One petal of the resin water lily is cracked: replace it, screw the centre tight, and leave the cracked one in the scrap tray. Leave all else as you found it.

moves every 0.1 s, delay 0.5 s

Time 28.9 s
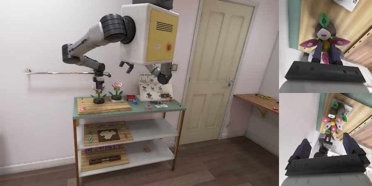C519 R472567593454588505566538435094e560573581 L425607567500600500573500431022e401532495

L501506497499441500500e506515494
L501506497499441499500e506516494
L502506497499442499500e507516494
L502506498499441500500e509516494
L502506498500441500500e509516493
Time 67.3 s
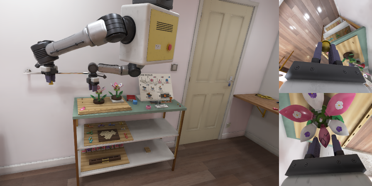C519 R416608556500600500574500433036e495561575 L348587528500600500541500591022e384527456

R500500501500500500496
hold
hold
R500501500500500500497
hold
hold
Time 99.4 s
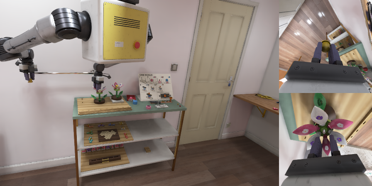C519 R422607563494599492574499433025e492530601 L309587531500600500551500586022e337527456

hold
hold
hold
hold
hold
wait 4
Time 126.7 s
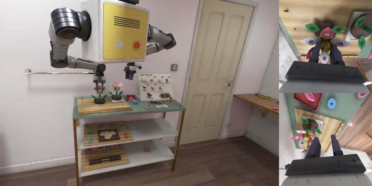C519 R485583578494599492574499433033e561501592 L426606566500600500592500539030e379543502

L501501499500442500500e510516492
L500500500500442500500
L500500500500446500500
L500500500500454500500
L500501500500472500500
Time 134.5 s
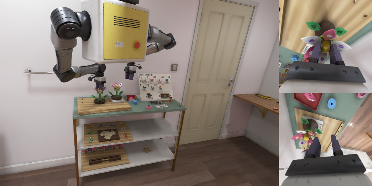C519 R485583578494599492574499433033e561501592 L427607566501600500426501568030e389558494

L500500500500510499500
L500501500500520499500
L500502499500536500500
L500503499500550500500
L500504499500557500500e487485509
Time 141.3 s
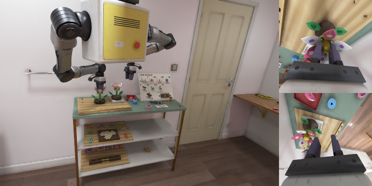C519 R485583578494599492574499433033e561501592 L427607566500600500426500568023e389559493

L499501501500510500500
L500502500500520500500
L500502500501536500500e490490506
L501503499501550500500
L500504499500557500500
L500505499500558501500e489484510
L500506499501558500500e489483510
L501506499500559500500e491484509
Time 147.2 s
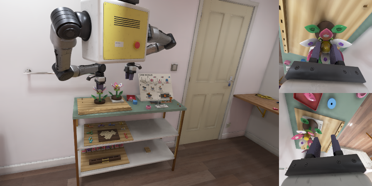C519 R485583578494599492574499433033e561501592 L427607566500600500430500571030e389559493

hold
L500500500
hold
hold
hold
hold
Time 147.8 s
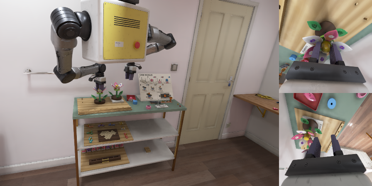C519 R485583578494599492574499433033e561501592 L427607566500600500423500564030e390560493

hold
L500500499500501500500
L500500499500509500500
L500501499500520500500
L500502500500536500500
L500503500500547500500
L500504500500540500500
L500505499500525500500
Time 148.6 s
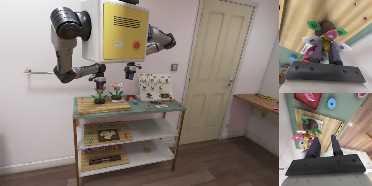C519 R485583578494599492574499433033e561501592 L427607566500600500424500565023e390560493

L500505499501512500500
hold
hold
L500507499500518500500e495495503
L500509499500536500500e492490506
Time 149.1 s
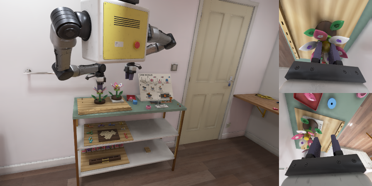C519 R485583578494599492574499433033e561501592 L427607566500600500476500597023e386555495

L500509499501545500500e492489506
L500510499501543500500e494491505
L500510499500528500500
L500509499500512500500
hold
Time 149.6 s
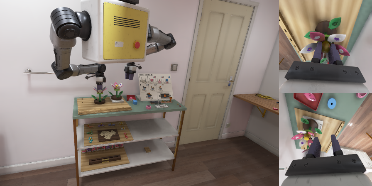C519 R485583578494599492574499433033e561502592 L427607566500600500499500600023e384553497

hold
L500509499500518500500
L500509499500537500500
L500509499500546500500
L500509497500544500500e495490506
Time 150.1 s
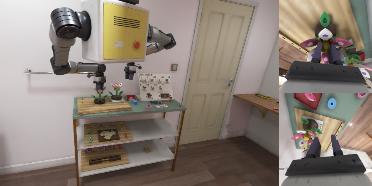C519 R485583578494599492574499433033e561502592 L427607566500600500547500588023e382549498

L500509497500529500500
L499509497500512500500
hold
hold
L500507497
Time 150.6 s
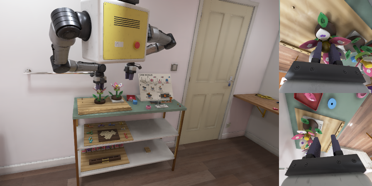C519 R485583578494599492574499433033e561502592 L427608566500600500582500557023e380545501

L500505498
L500503498
L500501499
L500501499499495500500
L500501499499489500500
L500501499499482500500
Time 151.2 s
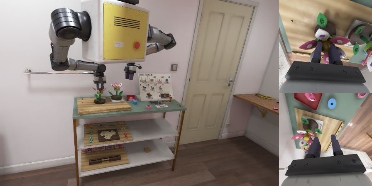C519 R485583578494599492574499433033e561502592 L427608566500600501591499541023e379544501

L499501500500477501500
L499501500500474501500
L499501500500474501500
L499501500500479500500e502503498
L499501500499484500500
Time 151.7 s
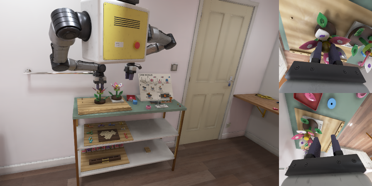C519 R485583578494599492574499433033e561502592 L427608566501600500585499553023e380545501

hold
L501501500500497500500
hold
hold
L500501500500500501517
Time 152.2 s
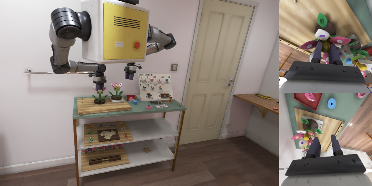C519 R485583578494599492574499433033e561501592 L427608566500600500558499581023e381548499

hold
hold
hold
hold
hold
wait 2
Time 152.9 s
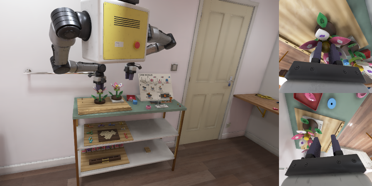C519 R485583578494599492574499433033e561501592 L427608566500600500556500583023e381548499

L500499499
L500496500
L500491500
L500487500
L500485500
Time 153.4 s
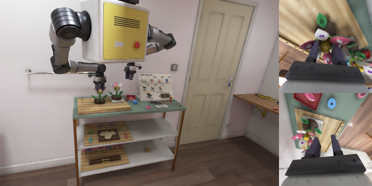C519 R485583578494599492574499433033e561501592 L427608566500600500556500583040e381548499

L500478500
L500471501
L500466500
L500467500
L500474500
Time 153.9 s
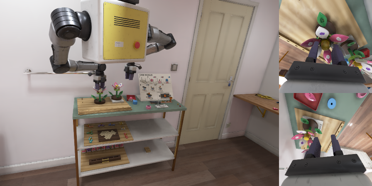C519 R485583578494599492574499433033e561501592 L427604566500600500556500583040e380547500

L500483500e495491504
L500491500
hold
hold
hold
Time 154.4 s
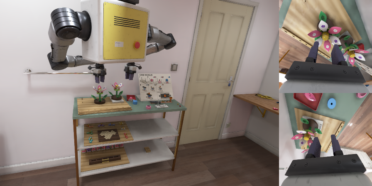C519 R485583578494599492574499433033e561501592 L427588566500600501556500583040e376542501

hold
hold
hold
hold
hold
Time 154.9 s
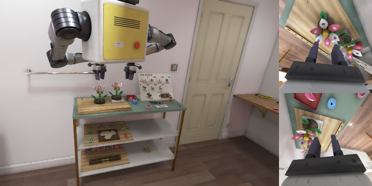C519 R485583578494599492574499433033e561502592 L427585566500600500556500583040e376540502

hold
hold
hold
hold
hold
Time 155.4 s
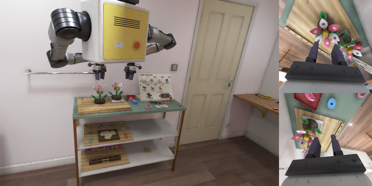C519 R485583578494599492574499433033e561502592 L427585566500600500556500583040e376540502

done
